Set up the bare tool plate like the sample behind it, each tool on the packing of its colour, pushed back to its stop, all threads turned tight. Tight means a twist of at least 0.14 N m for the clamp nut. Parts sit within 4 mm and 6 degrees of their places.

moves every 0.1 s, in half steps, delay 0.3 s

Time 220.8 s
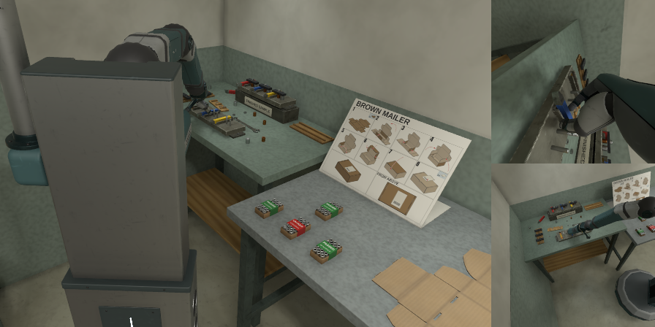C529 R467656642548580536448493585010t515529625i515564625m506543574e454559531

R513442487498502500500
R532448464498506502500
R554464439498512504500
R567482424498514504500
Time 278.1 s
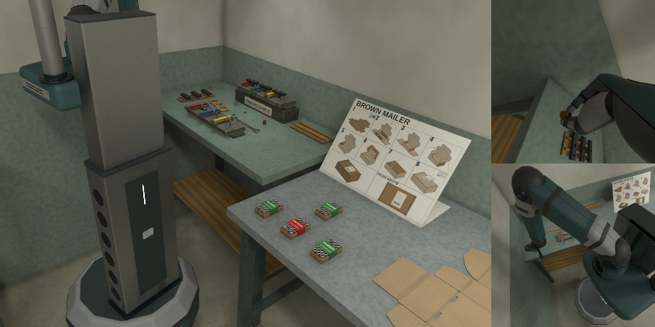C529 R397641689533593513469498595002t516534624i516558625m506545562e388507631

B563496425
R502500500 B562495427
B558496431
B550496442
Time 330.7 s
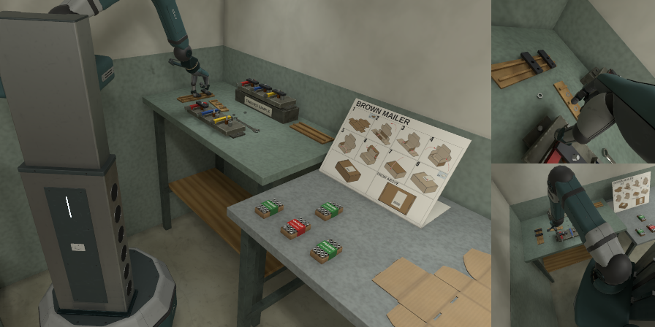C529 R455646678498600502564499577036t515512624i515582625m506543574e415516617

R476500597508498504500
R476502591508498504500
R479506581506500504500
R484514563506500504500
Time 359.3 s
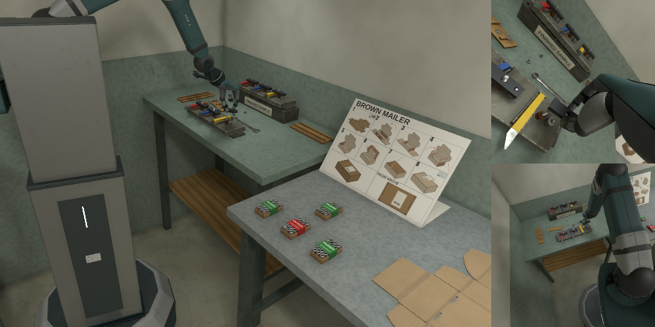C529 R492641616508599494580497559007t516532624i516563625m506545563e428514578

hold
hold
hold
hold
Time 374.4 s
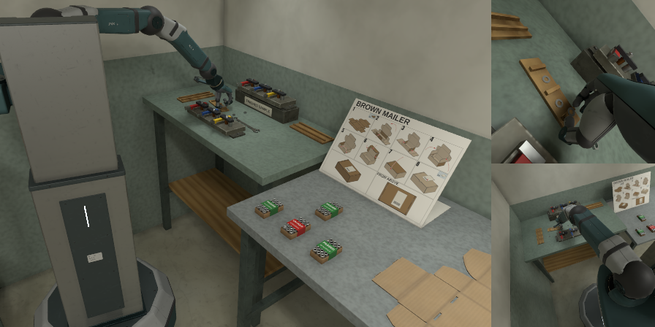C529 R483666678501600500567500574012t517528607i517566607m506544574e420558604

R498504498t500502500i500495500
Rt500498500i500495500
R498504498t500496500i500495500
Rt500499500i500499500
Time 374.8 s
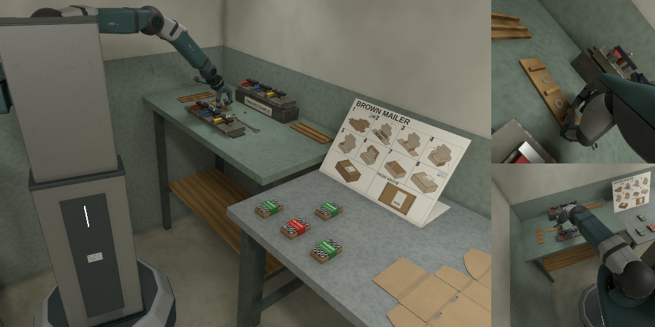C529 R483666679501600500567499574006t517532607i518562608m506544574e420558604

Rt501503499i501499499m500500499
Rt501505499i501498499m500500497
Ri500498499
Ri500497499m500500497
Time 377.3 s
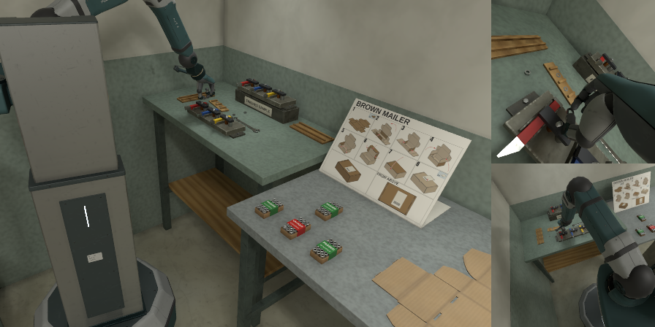C529 R463650660500600500566500575003t517533607i519558608m507544568e415523600

hold
hold
R500506502502500500500
R500512502504502498500
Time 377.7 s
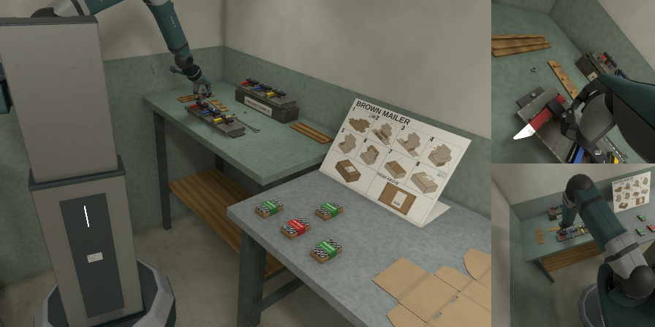C529 R460650658500600500566501575003t517533607i518558608m506544568e414521600

R500516502
R500518502
R500514502
R500510500
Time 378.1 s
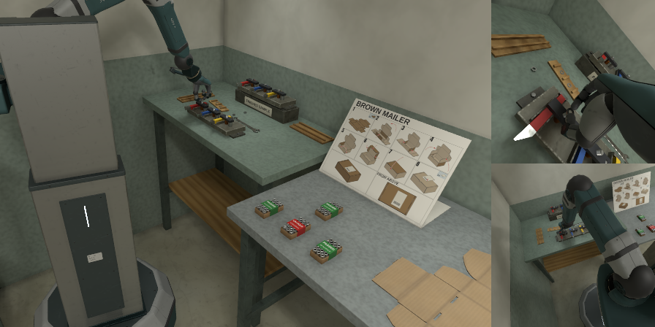C529 R460651658500600501567499575003t517533607i518558608m507544568e414523600

R500506500
hold
hold
hold
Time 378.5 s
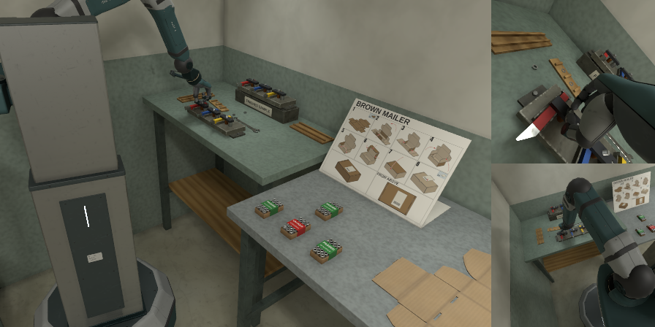C529 R460654658500600501567499574003t517533607i518558608m507544568e415525601

Rt500501500i500498499
Rt501500500i500499500
Rt500498500i500502500
Rt500495500i500505500
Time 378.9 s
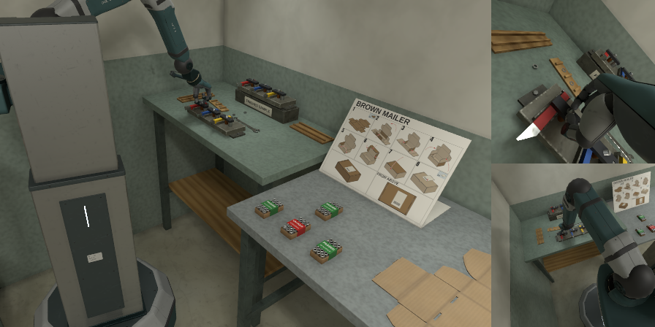C529 R460655658500600501567499574003t517533607i518558608m507544568e415525601

Rt499494500i499508500m500500502
Rt500496500m500500504
Rt500499500m500500505
hold
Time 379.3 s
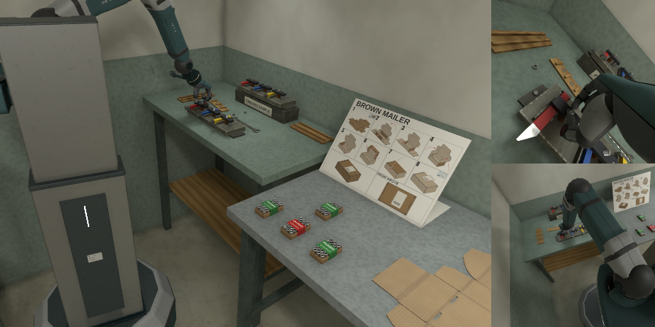C529 R460655658500600501567499574008t517530607i518561608m507544568e415525601

Rm500500502
Rm500500501
R500494500
R500486500m500500501
R492476503500498500500
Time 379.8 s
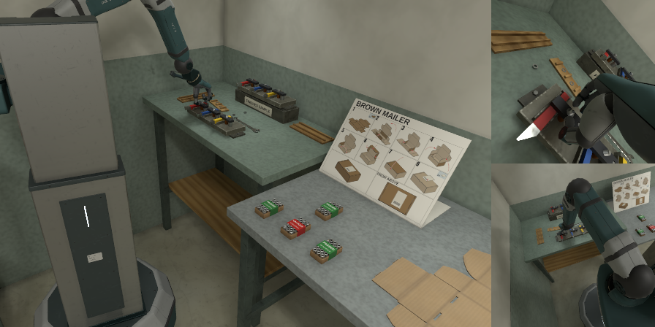C529 R460655658500600501567499574012t517527607i517566608m507544573e415525601

R479470509500494498500
R469474514500492498500
R463486516500492500500
R469496516500494500500
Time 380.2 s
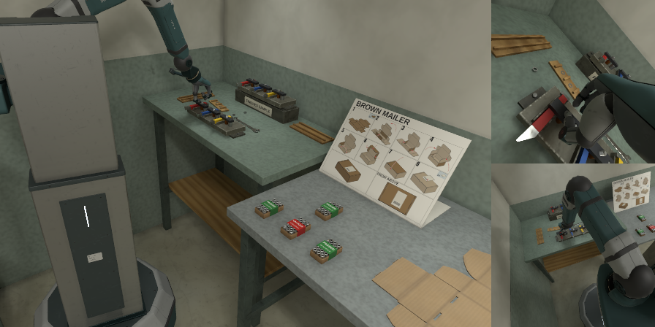C529 R459651659500600501566499575012t517528607i517566608m507544574e414523601

R475500512500494500500
R484500507
hold
hold
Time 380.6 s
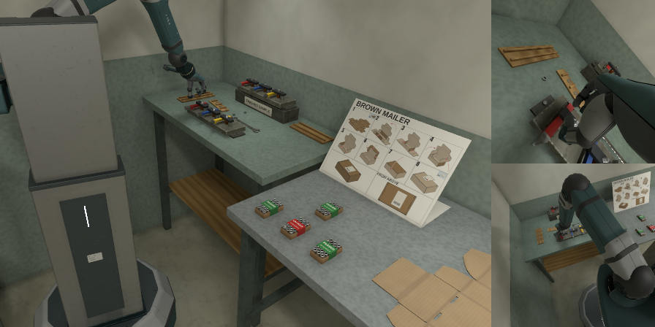C529 R452648662501600502562498579012t517528607i517566608m507544574e410519602

hold
B504500498
B515500492
B531500483
B545499475
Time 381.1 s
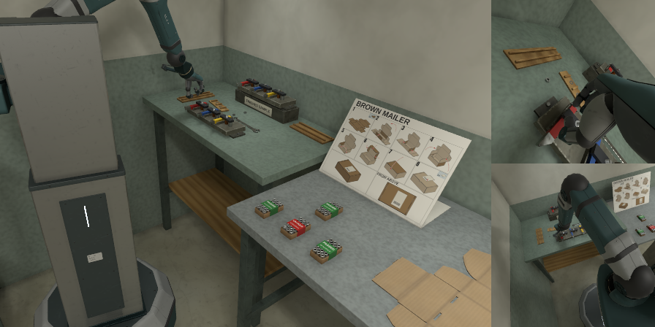C529 R451648662501600502561498579012t517528607i517566608m507544574e409519602

R500504504 B553499470
B555498470
B552499472
B543499477
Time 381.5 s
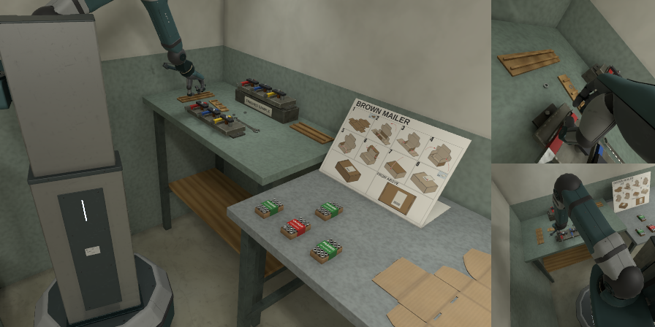C529 R452648669501600502564498577012t517528607i517566608m507544574e408519611

B530499484
R500498498 B515500491
B508500491
B514499477
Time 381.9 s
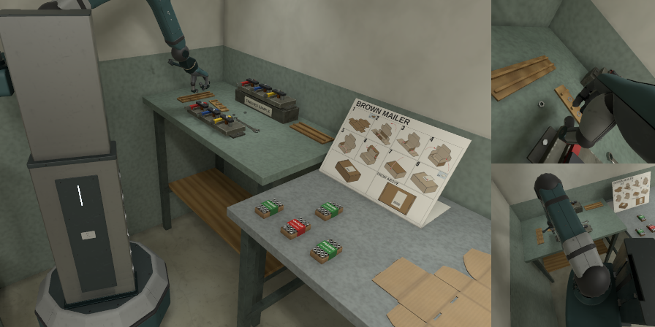C529 R455649682501600501570498571012t517528607i517566608m507544574e407519628

R500500500 B526499458
B536498445
R502502504 B540498438
B541497436
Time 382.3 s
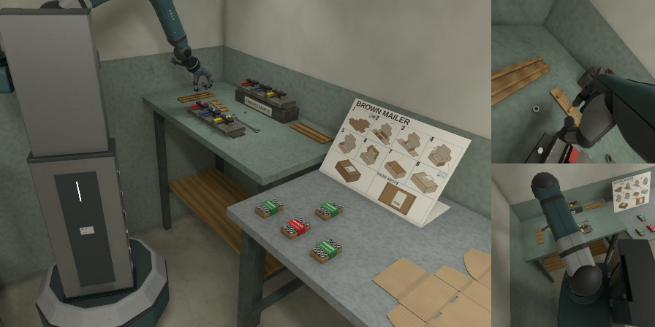C529 R459648683501600502574498568012t517528607i517566608m507544574e408519631

B537498442
B530498454
B520499469
R498498496 B509499487
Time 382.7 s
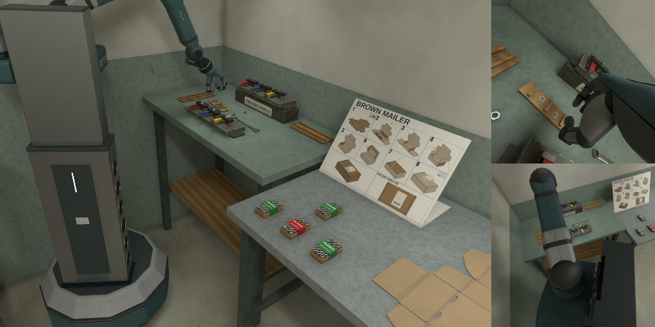C529 R476648679502600501584498553012t517528607i517566608m507544574e416519637

R496498498
hold
hold
hold
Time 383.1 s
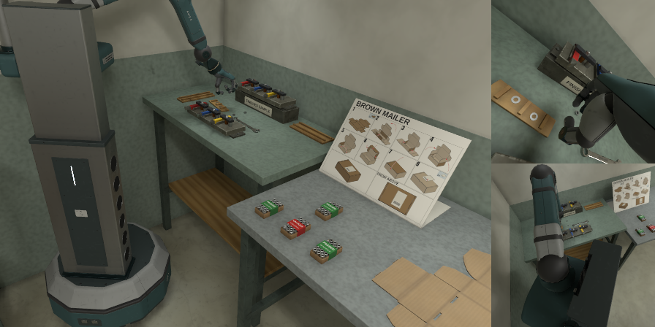C529 R485648676502600501589498545012t517528607i517566608m507544574e422519640

R500492500 B500500500
R498486500
R491498509500498500500
R485520521500494500500
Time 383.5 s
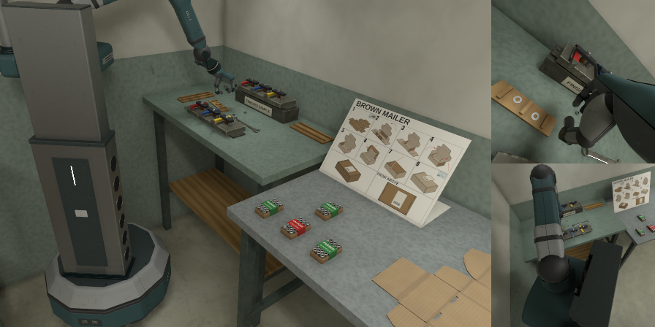C529 R484648676502600501589498545012t517528607i517566608m507544574e421519640

R482538525500492498500
R483546523500494498500
R485542519500494500500
R487532515500496500500
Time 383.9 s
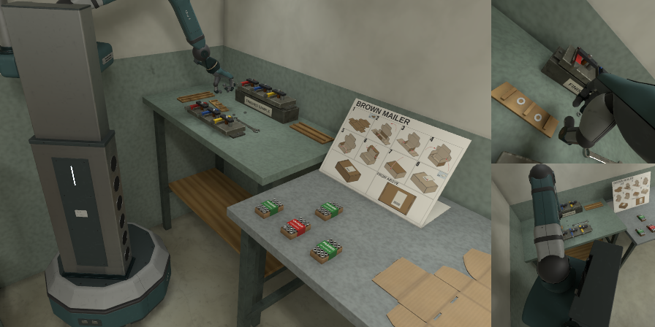C529 R483649678502600501588498547012t517528607i517566608m507544574e421519641

R491524511500496498500
R494516508
R496508504
hold
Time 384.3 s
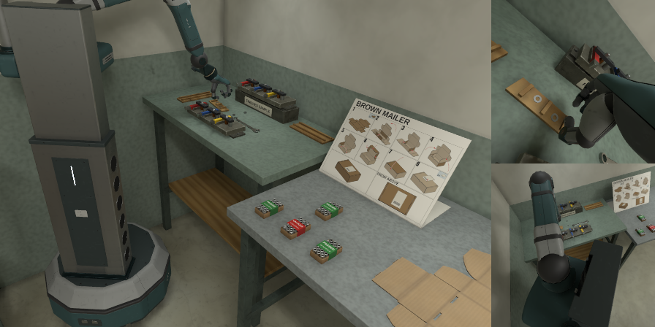C529 R480657682502600501586498551012t517528607i517566608m507544574e422526645

hold
R500508500
R500516500
R498524500
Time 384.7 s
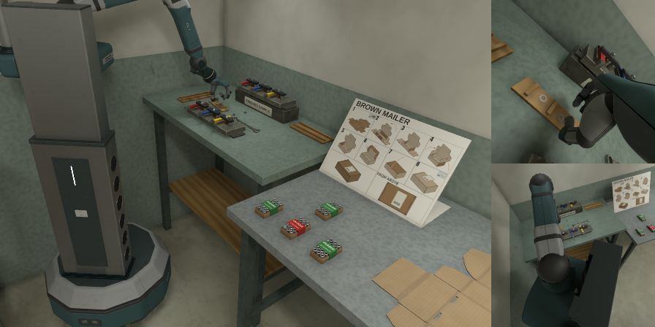C529 R479659683503600501586497552012t517528607i517566608m507544574e422528646

R498528500
R498524500
R500520500
R500514500
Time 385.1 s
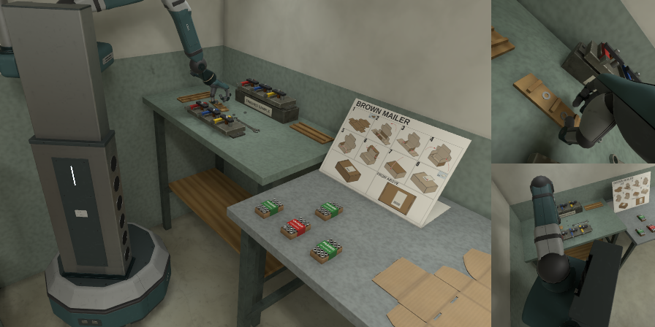C529 R479663683503600501586497552012t517528607i517566608m507544574e423530646

R500510500
R500506500
hold
hold
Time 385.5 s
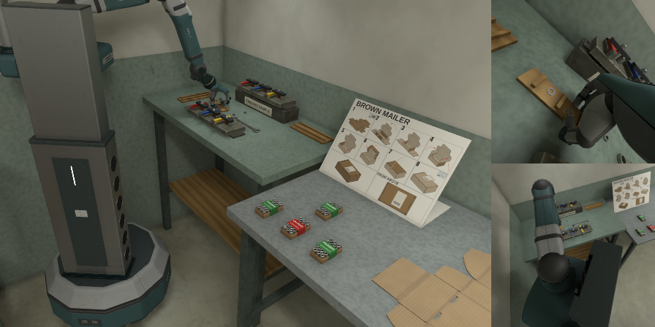C529 R479667683503600501586497552012t517528607i517566608m507544574e424534647

hold
R500502500
hold
hold
Rt500505500i500495500
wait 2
Ri500495500
Ri500495500
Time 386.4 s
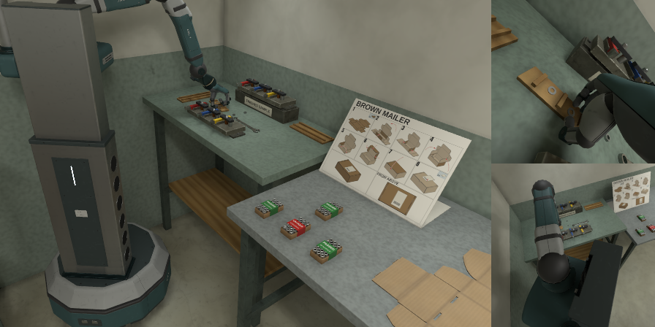C529 R479668683503600501586497552011t517528607i517565608m507544574e424535647

R500500500t500498500i501495500
Rt500497500i501495500
R500502500i501495500
Ri500495500
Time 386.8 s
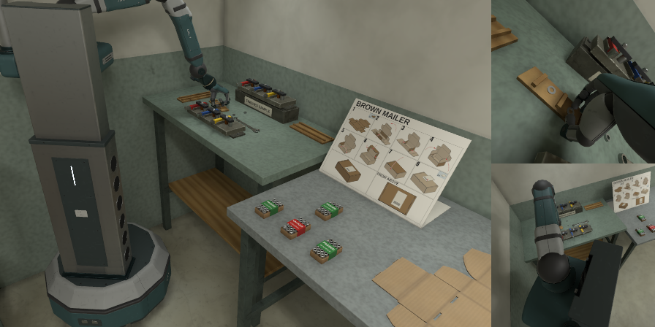C529 R479668683503600501586497552004t517532607i518559608m507544574e424535647

Rt500501499i500499499
R498502498500500502500t500504499i500498498m500500498
Rt501505498m500500497
Ri501496498
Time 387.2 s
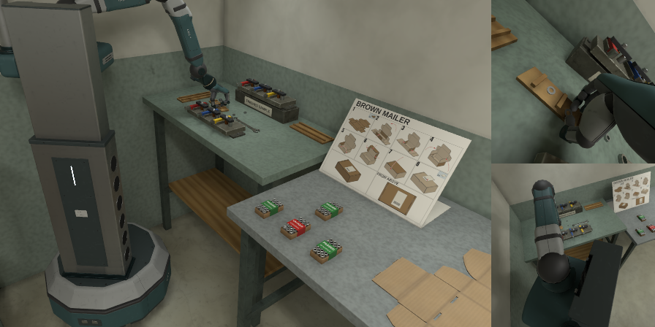C529 R479668683503600501586497552005t517529607i519554608m507544574e424535647

R500502500500500500500m500500497
Rm500500497
Rm500500497
hold
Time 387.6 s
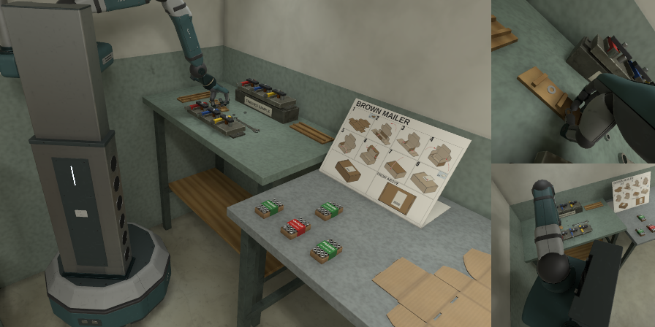C529 R478668683503600501586498551003t518532607i519556608m507544572e424535647

R500496500m500500497
R500486500
R502466500
R500446498t499502498m500501498
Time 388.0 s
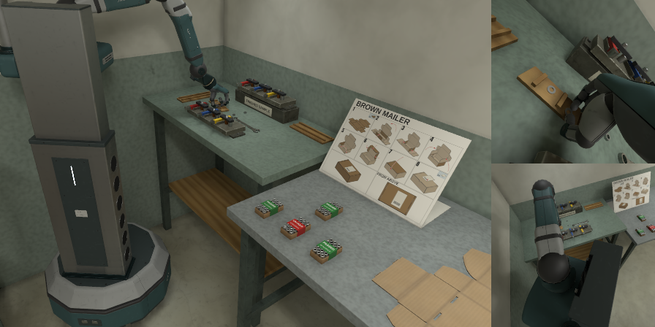C529 R478668683503600501586497551003t518532607i519556608m507544568e424535647

R499434484500502500500
R497432460500508500500
R496446432500512500500
R496472412500516502500
